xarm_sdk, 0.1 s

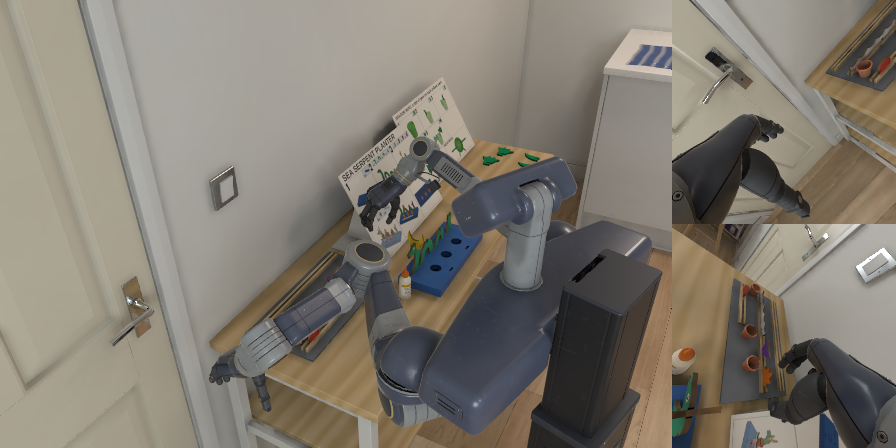R 629 -288 937, 20 0 -98, 28 96 6, 47, tips 15 19 125, 23 81 126, 6 81 126, -10 40 66, -21 39 60. L 398 340 951, 0 0 -100, -100 0 0, 96, tips 15 12 123, 21 -106 124, 4 -106 125, -13 -107 122, -28 -104 102. Base. Camera -373 765 1891, 63 -55 -55, -69 -72 -5
right.set_servo_cartesian([628.6, -288.3, 936.8, 176.5, 11.0, 163.3])
right.set_gripper_position(412)
right.move_thumb(15.2, 19.3, 124.7)
right.move_index(23.3, 81.1, 125.7)
right.move_middle(6.0, 80.5, 125.5)
right.move_ring(-9.7, 40.3, 66.0)
right.move_little(-21.5, 39.4, 59.6)
left.set_servo_cartesian([398.2, 339.5, 950.6, 179.9, 0.2, -90.0])
left.set_gripper_position(850)
left.move_thumb(15.1, 12.0, 123.1)
left.move_index(21.1, -105.7, 124.2)
left.move_middle(4.0, -106.2, 125.3)
left.move_ring(-12.5, -106.9, 121.6)
left.move_little(-28.1, -104.4, 102.2)
base.move(0.0, 0.0, 0.0)

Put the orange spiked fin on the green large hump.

right.set_servo_cartesian([658.6, -273.2, 936.8, 177.1, 9.5, 154.4])
right.set_gripper_position(258)
right.move_thumb(15.2, 27.6, 124.7)
right.move_index(23.3, 69.6, 125.8)
right.move_middle(6.0, 68.5, 125.5)
right.move_ring(-9.7, 40.3, 65.7)
right.move_little(-20.9, 39.5, 59.1)
left.set_servo_cartesian([398.1, 339.6, 950.6, 179.9, 0.1, -90.0])
base.move(-0.1, -0.2, 0.0)
